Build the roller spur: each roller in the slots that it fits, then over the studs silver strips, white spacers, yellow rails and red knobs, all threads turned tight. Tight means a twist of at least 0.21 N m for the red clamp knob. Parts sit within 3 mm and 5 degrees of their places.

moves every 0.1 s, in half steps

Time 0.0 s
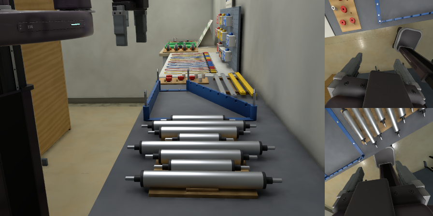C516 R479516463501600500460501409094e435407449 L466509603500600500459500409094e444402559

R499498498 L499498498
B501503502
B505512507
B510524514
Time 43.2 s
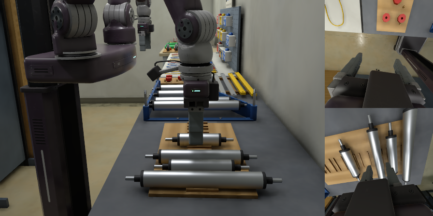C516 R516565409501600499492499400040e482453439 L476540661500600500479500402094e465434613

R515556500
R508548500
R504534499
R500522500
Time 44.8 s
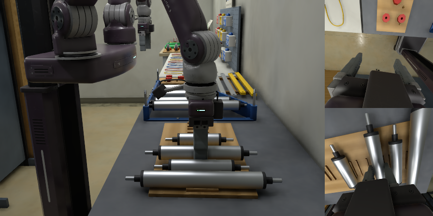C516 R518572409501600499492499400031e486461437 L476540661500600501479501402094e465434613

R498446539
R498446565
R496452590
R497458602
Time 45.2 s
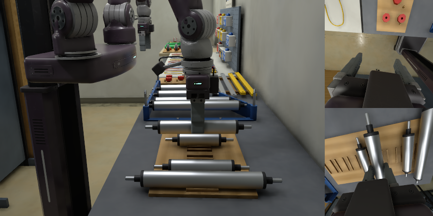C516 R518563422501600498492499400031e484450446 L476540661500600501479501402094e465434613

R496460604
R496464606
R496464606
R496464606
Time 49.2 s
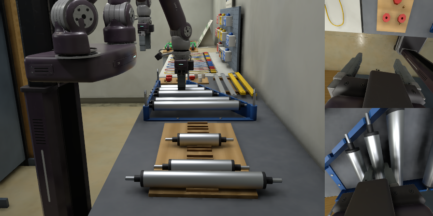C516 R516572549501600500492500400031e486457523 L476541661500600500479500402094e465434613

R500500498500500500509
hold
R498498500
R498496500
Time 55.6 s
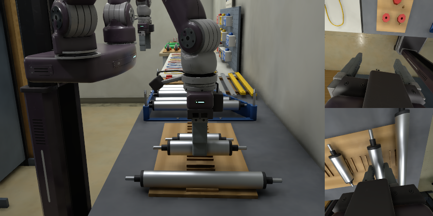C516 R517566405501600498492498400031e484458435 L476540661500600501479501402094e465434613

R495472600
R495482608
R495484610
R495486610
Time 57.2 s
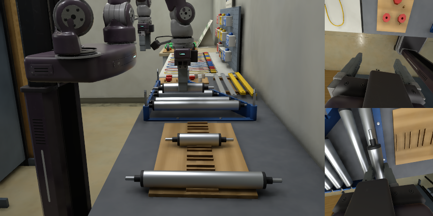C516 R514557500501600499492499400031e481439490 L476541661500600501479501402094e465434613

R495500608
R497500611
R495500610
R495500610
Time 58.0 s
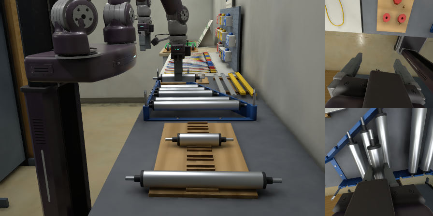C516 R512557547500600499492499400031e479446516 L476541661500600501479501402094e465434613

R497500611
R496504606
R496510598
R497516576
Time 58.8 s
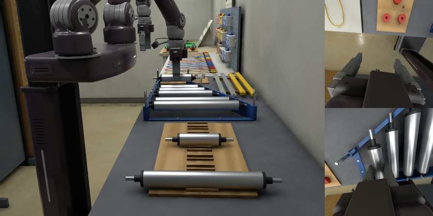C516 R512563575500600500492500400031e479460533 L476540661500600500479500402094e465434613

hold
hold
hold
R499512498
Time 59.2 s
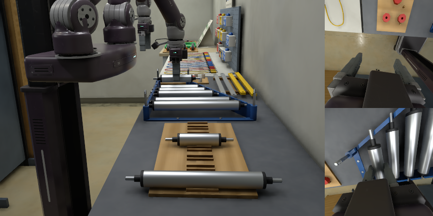C516 R512564575501600501492501400031e479461533 L476541661500600500479500402094e465434613

R499524498500500498500
R499530498
R500526500
R500518500
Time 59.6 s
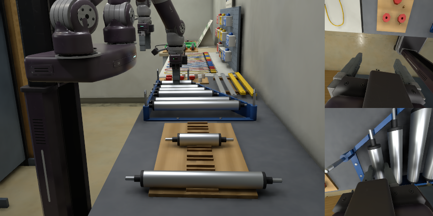C516 R512570575501600500492500400031e480465535 L476541661500600500479500402094e465434613

R499512498
R499506498
hold
hold
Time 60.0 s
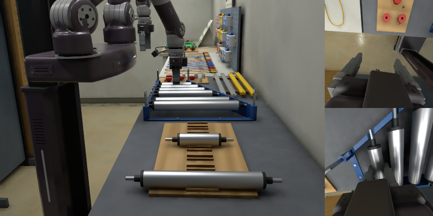C516 R512572575501600501492501400031e480466535 L476540661500600500479500402094e465434613

R500500498500500500510
R500500498500500500509
hold
hold
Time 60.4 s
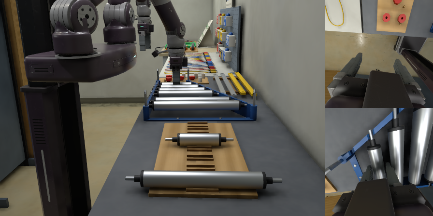C516 R512572575501600501492501400040e481466535 L476541661500600500479500402094e465434613

R498496500
R499482498
R500464494
R499446479
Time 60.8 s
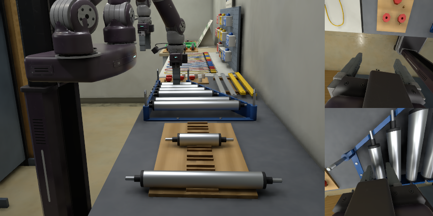C516 R512567574501600501492501400040e480463534 L476541661500600500479500402094e465434613

R496440458
R497450429
R498466404
R497482392
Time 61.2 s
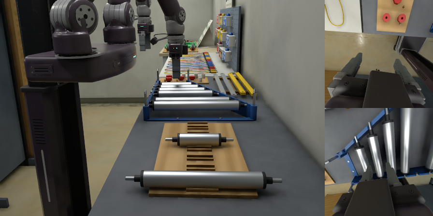C516 R511557558501600501492502400040e478451524 L476540661500600500479500402094e465434613

R496494386
R496498386
R496498386
R494498385
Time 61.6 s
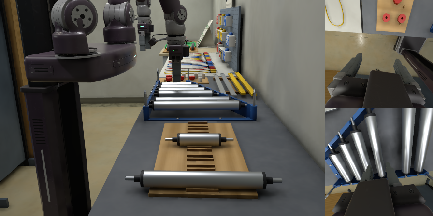C516 R511557534501600501492502400040e478443511 L476541661500600500479500402094e465434613

R494500385
R494500385
R496500386
R496500386
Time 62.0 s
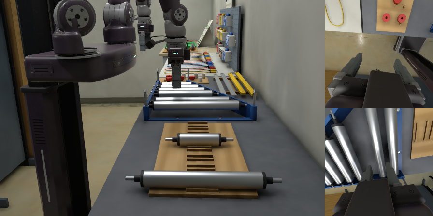C516 R510557510501600501492501400040e478439498 L476541661500600500479500402094e465434613

R496498387
R494498387
R494500385
R496500386
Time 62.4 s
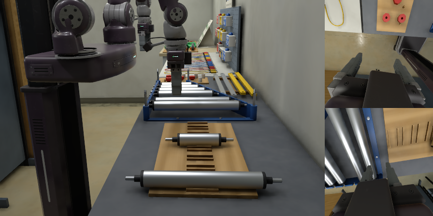C516 R509557486501600501492501400040e478437485 L476541661500600500479500402094e465434613

R496500386
R496500386
R496500386
R496498386
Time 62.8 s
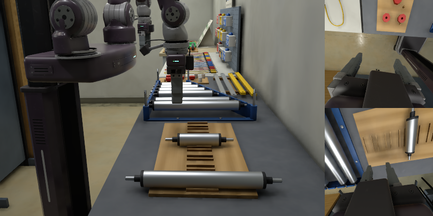C516 R508557462501600501492501400040e477438471 L476541661500600500479500402094e465434613

R494498385
R494500385
R494500385
R496500386
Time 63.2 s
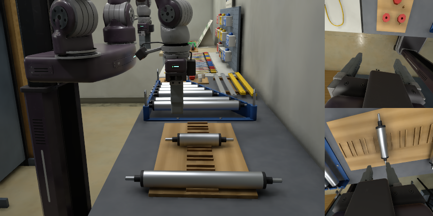C516 R507556438501600501492501400040e476440458 L476540661500600500479500402094e465434613

R496500386
R496500386
R496500386
R494500387
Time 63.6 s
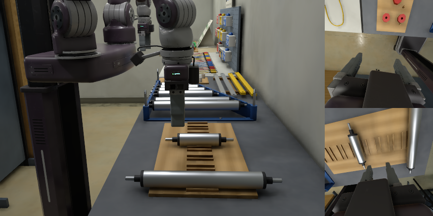C516 R507556417501600500492500400040e475444445 L476540661500600500479500402094e465434613

R494500387
R495500391
R497502400
R497502417
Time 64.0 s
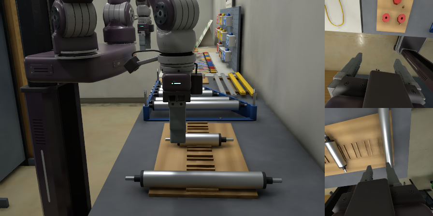C516 R506556392501600500492500400040e474451433 L476540661500600500479500402094e465434613

R496504435
R498506460
R499508479
R498506491
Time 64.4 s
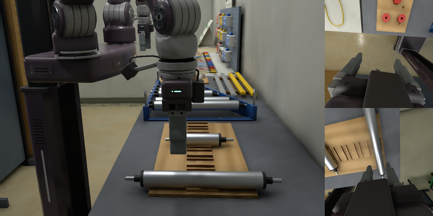C516 R505558385501600500492500400040e474456428 L476540661500600500479500402094e465434613

hold
R500500500
hold
hold
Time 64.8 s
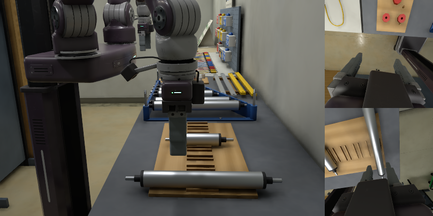C516 R505558385501600499492499400040e474456428 L476540661500600500479500402094e465434613

hold
R510510501
R523522500
R536538497
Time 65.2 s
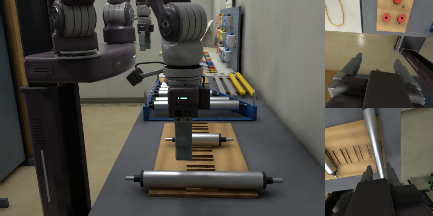C516 R509561384501600499492499400040e476459427 L476540661500600500479500402094e465434613

R542548496
R538554497
R527552499
R514540502
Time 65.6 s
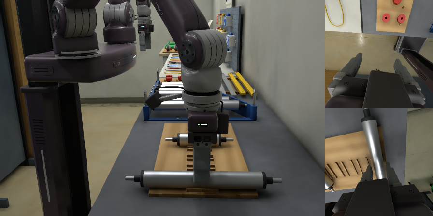C516 R516572384500600500492500400040e482469425 L476540661500600500479500402094e465434613

R504524501
R500512500
R498506500
hold
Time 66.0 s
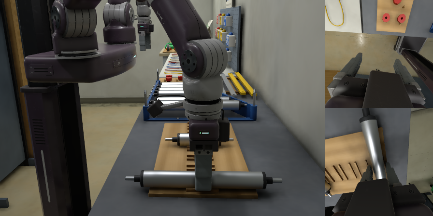C516 R516575384501600499492499400040e483472424 L476540661500600500479500402094e465434613

hold
hold
hold
hold
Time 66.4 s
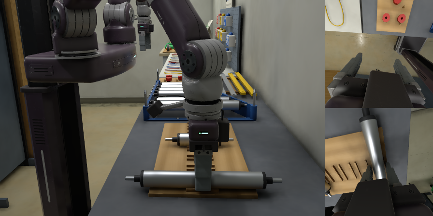C516 R516575384501600499492499400040e483472424 L476540661500600500479500402094e465434613

R500498502
hold
hold
hold
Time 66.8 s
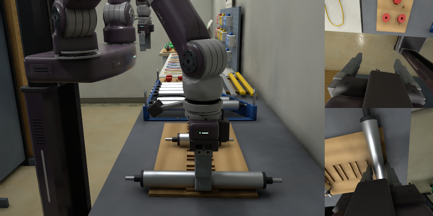C516 R517575384501600499492499400040e483472424 L476540661500600500479500402094e465434613

R498498500500500500460
hold
hold
hold
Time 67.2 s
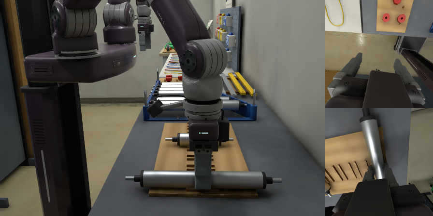C516 R516575384501600499492499400031e483472424 L476540661500600501479500402094e465434613

R500490502
R499474504
R502458517
R504454542
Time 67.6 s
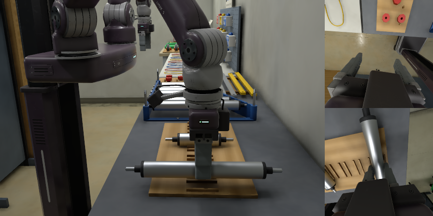C516 R517570387501600499492499400031e482468426 L476540660500600501479501402094e465434613

R507460570
R511470594
R514482605
R513488609
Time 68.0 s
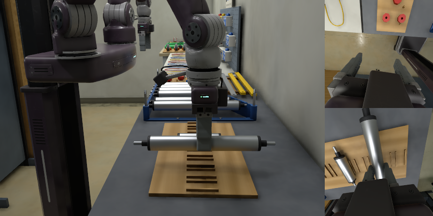C516 R519565404501600498492498400031e484458437 L476540661500600501479501402094e465434613

R513490609
R513490609
R513490609
R513490609
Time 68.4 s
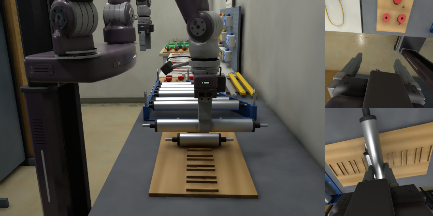C516 R523564430501600499492499400031e487451450 L476540661500600501479501402094e465434613

R513490609
R513492609
R513492609
R513490609
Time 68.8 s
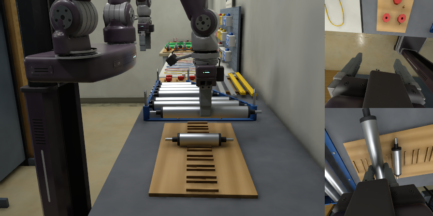C516 R527562453501600499492499400031e489448463 L476540661500600501479501402094e465434613

R512490608
R510492608
R505492609
R499490609
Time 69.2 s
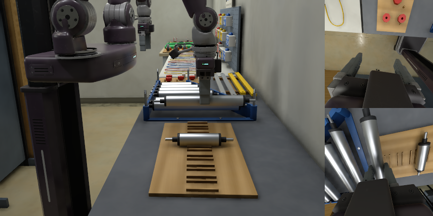C516 R529561477501600499492499400031e490446477 L476541661500600501479500402094e465434613

R491490609
R485492608
R479492606
R477492606
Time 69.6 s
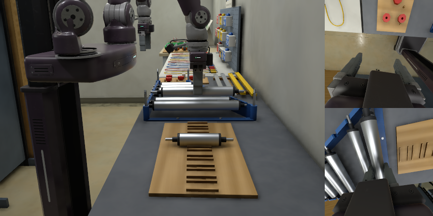C516 R525559500501600499492499400031e487445490 L476541661500600501479500402094e465434613

R478494604
R477498599
R481506584
R486514563
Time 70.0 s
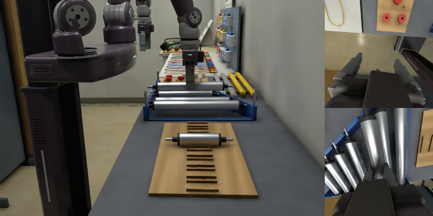C516 R521560520501600499492499400031e485445502 L476541661500600500479500402094e465434613

R492516539
R495516519
R497512505
hold
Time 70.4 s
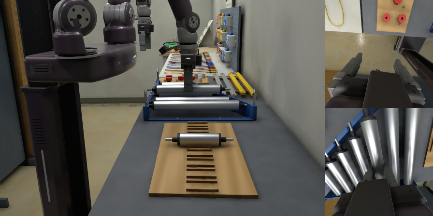C516 R520563524501600500492500400031e486448506 L476540661500600500479500402094e465434613

R500500498
hold
R498498500
hold
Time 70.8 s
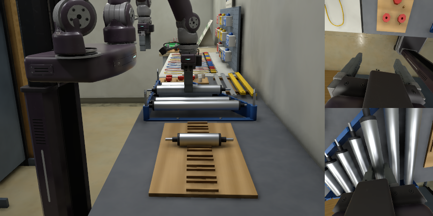C516 R521564524501600500492500400031e486449506 L476541661500600500479500402094e465434613

hold
hold
hold
R499498496
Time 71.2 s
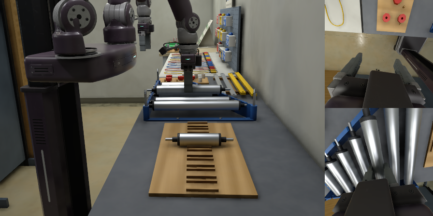C516 R520564524501600500492500400031e486449506 L476541661500600500479500402094e465434613

hold
hold
hold
R499510498
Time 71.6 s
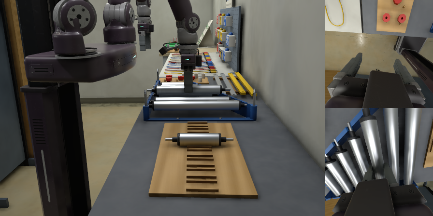C516 R521564524501600500492500400031e486449506 L476541661500600500479500402094e465434613

R499522498500500502500
R500526498
R500524498
R499518498
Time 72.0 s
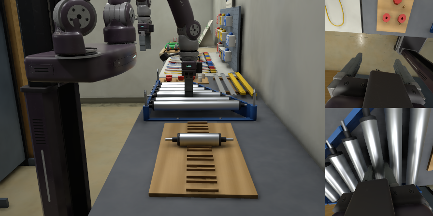C516 R521570523500600500492500400031e489453507 L476541661500600500479500402094e465434613

R499510498
R499504498
hold
hold
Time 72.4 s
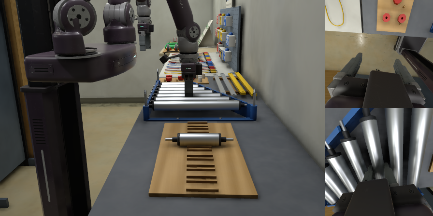C516 R521571523501600500492500400031e490454507 L476541661500600500479500402094e465434613

R497500497501500502510
R497500497501500502509
hold
hold
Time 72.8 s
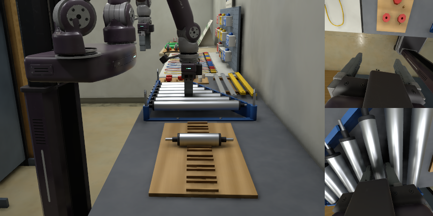C516 R521571523500600501492501400040e490454507 L476541661500600500479500402094e465434613

R500496500 L498498500
R499484498 L487498503500498500500
R498468493 L473498508500496500500
R498454477 L458498512500494500500
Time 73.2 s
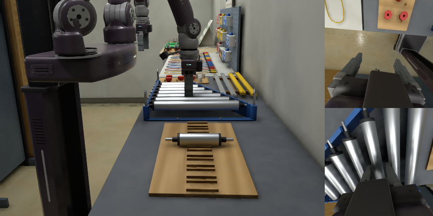C516 R521567522500600501492501400040e488452506 L472541662500600500481500402094e463434614

R499446456 L447498515500492500500
R499452430 L435498519502490500500
R500462409 L433498520502488500500
R500472397498500500500 L440498518500490500500
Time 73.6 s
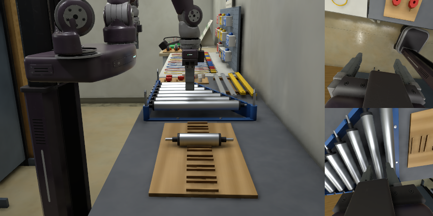C516 R521557506500600501492501400040e484443496 L459540667501600500489500401094e458435616

R500478395 L453498515500492502500
R499482392 L467500508
R499484392 L480498505501498502500
R501488391 L491498502502498500500
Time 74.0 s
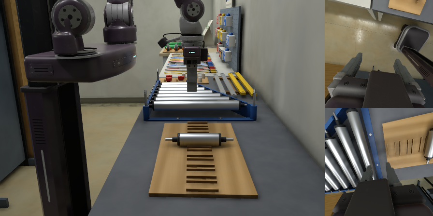C516 R520554484501600501492501400040e482439483 L453540669500600500492500400094e454436618

R499494390
R499498390 L499498498
R501502391
R501506391
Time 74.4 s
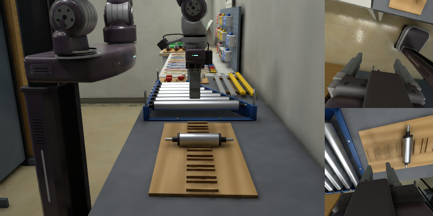C516 R521553461501600501492501400040e481439471 L453540669500600500492500400094e454436618

R499510392498500500500
R499510399
R499510407
R499510423
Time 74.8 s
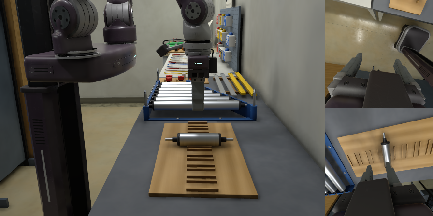C516 R520556440501600501492501400040e482443459 L453540669500600500492500400094e454436618

R500510442
R499510465
R499510481
R500506492
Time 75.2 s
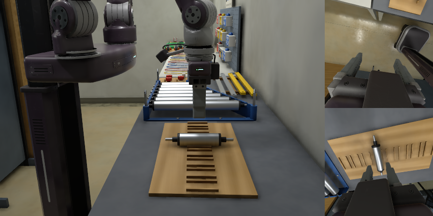C516 R520558434501600500492500400040e483445454 L453540669500600501492501400094e454436618

hold
hold
hold
hold
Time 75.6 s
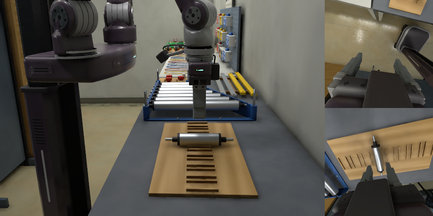C516 R520558434501600500492500400040e483446454 L453540669500600501492501400094e454436618

hold
hold
L499496498
hold
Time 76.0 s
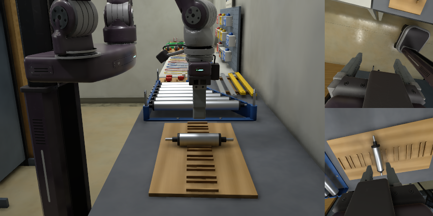C516 R520558434501600499492500400040e483446454 L453540669500600501492501400094e454436618

hold
hold
R498514500
R500530500
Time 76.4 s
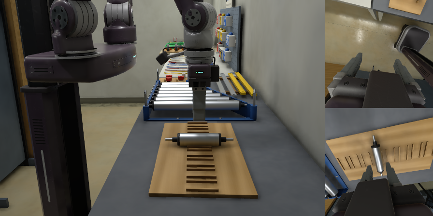C516 R520560434500600500492500400040e484446454 L453540669500600501492500400094e454436618

R500546500
R500554500
R500554500
R498548500
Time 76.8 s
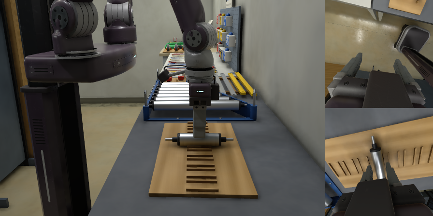C516 R520571434500600500492500400040e489454452 L453540669500600501492501400094e454436618

R498534500
R498520500
R500510500
hold
